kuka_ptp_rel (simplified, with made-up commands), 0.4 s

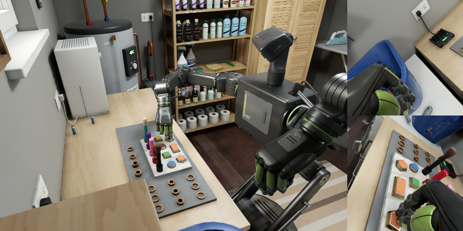R joints 86 64 -77 114 103 -62 -21, 451 -184 54, 1 1 -100, 38 93 1, 0, tips 16 42 124, 24 52 126, 6 51 126, -10 41 66, -21 39 60. L joints 131 69 -87 84 96 -94 6, 476 420 305, 1 1 -100, -98 19 0, 0, tips 15 -41 123, 24 -49 125, 6 -50 125, -10 -41 61, -22 -40 55. Torso joints 339. Camera 786 659 674, -34 -80 -49, -91 41 -3

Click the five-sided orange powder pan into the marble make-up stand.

R: PTP_REL {A1 -0.74, A2 -0.67, A3 -0.30, A4 -1.01, A5 -0.17, A6 0.29, A7 -1.02}
R: SET_thumb({thumb_x 1.7, thumb_y 15.2, thumb_z -5.8})
R: SET_index({index_x -1.7, index_y -7.5, index_z -3.0})
R: SET_middle({middle_x 0.0, middle_y -8.6, middle_z -3.8})
R: SET_ring({ring_x 0.0, ring_y 0.0, ring_z -3.8})
R: SET_little({little_x 0.3, little_y 1.5, little_z -3.6})
L: PTP_REL {A1 -0.21, A2 -0.34, A3 -0.10, A4 -0.46, A5 -0.03, A6 0.17, A7 -0.15}
